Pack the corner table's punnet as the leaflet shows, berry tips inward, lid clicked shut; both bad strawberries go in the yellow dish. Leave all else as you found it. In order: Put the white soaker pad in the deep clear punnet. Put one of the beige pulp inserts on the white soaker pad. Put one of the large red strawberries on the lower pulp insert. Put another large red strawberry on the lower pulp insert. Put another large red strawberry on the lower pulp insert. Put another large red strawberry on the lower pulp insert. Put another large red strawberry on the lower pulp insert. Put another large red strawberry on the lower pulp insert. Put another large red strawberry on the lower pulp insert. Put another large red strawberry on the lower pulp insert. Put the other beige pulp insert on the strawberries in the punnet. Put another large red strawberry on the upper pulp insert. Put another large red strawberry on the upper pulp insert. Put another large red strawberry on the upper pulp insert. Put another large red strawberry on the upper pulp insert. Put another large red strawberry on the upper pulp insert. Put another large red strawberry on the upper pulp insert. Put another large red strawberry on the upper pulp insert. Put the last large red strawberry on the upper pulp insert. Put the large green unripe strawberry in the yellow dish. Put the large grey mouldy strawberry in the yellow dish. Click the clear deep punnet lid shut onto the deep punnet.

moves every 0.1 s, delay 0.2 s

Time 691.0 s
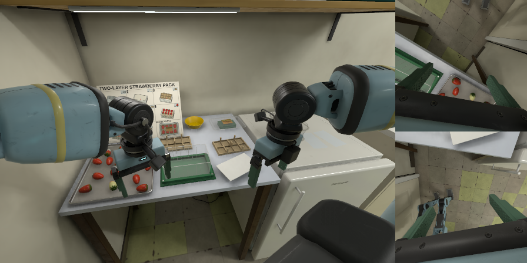C533 R547591328500600499586500551110e618524302 L464598326500600499414500450110e426522263 E469534

hold
B501499497
B505496489
B510491478
B515486468
B520482458
B524478448
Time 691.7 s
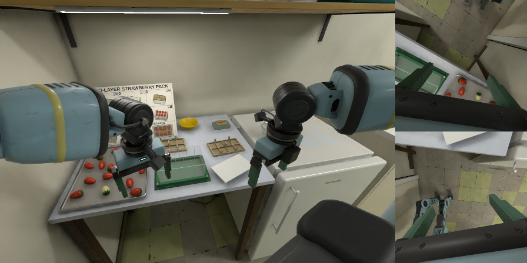C533 R547591328500600499586500551110e619524302 L464598326500600499414500450110e426522264 E469534

B527474440
B530471433
B532469428
B534467424
B534466422
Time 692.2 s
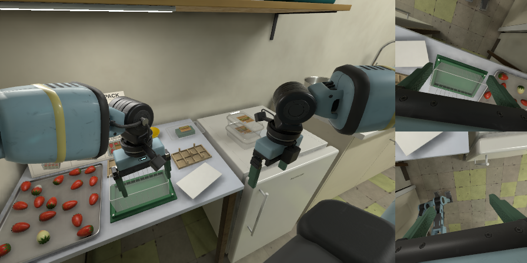C533 R547591328500600499586500551110e619524302 L464598326500600499414500450110e426522263 E469534

B534466421
B534466422
B534467424
B532469428
B530471433
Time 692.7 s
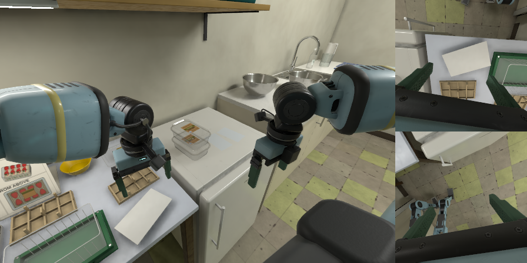C533 R547591328500600499586500551110e615524302 L464598326500600499414500450110e424522258 E469534

B527474439
B523478447
B519482456
B515486466
B511491477
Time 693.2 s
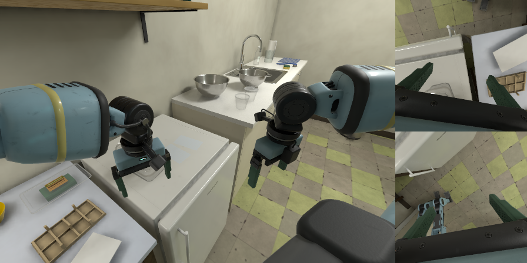C533 R547592328500600499586501551110e618524301 L464598326500600499414499450110e426522263 E469534

B506495488
hold
hold
hold
hold
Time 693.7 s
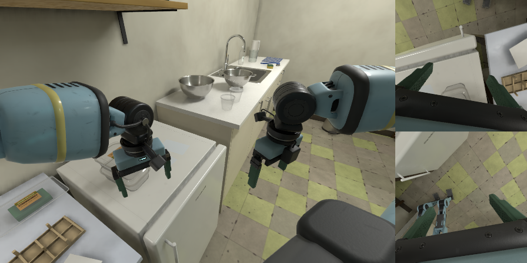C533 R547591328500600499586500551110e618524302 L464598326500600499414500450110e426522263 E469534

hold
E502500
E514503
E538507
E569513
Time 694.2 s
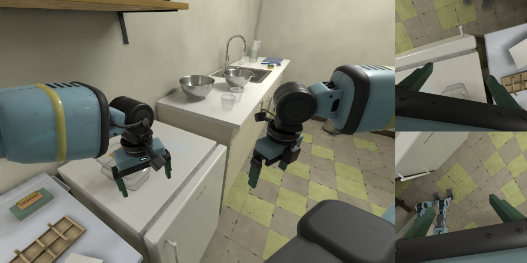C533 R548591327500600499587500550110e619524300 L466598327500600499413500451110e427522264 E470534

E600519
E627524
E645528
E656530
E657530
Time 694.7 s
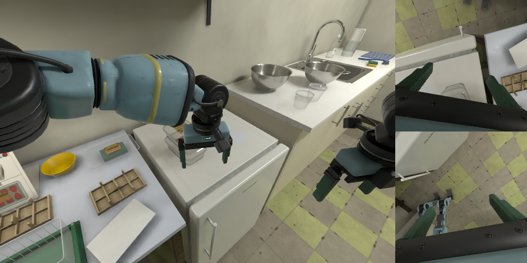C539 R592589289500600499600500499110e640522230 L521596330500600499400500502110e455519296 E501540

E649528
E632525
E606520
E575514
hold
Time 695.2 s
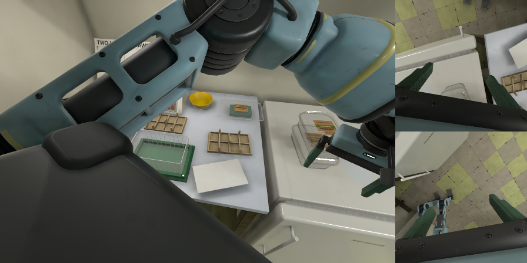C547 R609586214499600500575500433110e606519138 L582593292499600500426500567110e511516309 E542547

hold
hold
hold
hold
hold
hold
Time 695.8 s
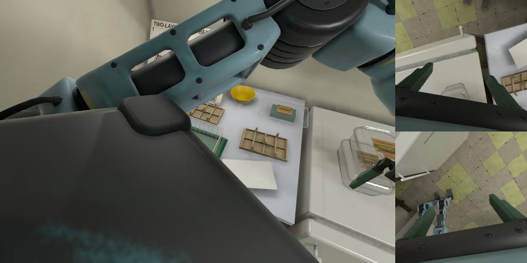C549 R604585193499600500560500420110e586518119 L593592274499600500440500580110e526516305 E553550

L492505507500486500494
L485509514500471500500
L480512520500462500500
L478513521500459500500e486485514
L477513521500457500500e486484509
L477513521500457500500e486488513
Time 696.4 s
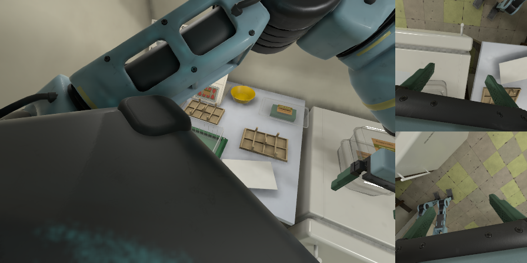C549 R604586193499600500560500420110e586518119 L585597282499600500409499540104e522511311 E553550

L477515521499457500500e486501524
L478512521500457499500e484505528
L477514522500457500500e484509528
L477515521499457500500e484508526
L479512520500457500500e483509524
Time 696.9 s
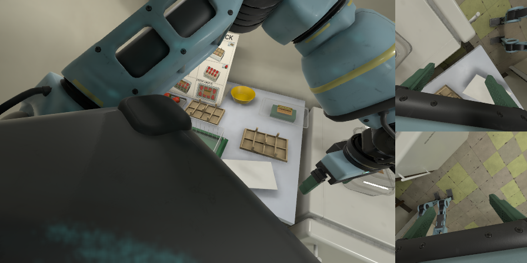C549 R604586193499600500560500420110e586518119 L573605293500600500408500462104e513511323 E553550

L478512521500457500500e482513526
L477515522500457500500e479516528
L478514521500458500500e480514524
L481511518500462500500e481512520
L483511515500469500500e483517519
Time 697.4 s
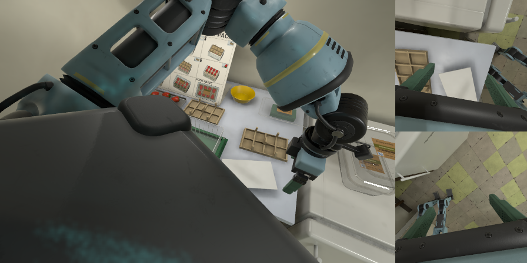C549 R604585193499600500560500420110e586518118 L561612305500600500463500407104e503517337 E553550

L491505509500482500500e489512512
hold
hold
hold
L500508500
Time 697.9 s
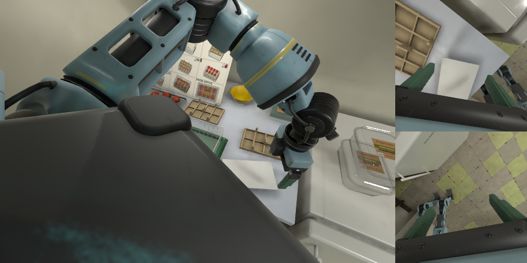C549 R604585193499600500560500420110e586518119 L557615309500600500492500400104e498522342 E553550

L500517501
L500524501
L500524501
L500521500e502517503
L500516500e500519504
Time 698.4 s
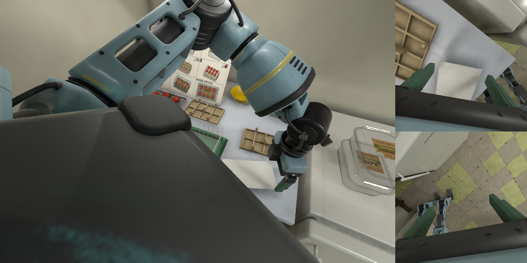C549 R604585193499600500560500420110e586518119 L556622309500600500492500400104e500525342 E553550

L500509500
hold
L500501500
L500501500500500500496
hold
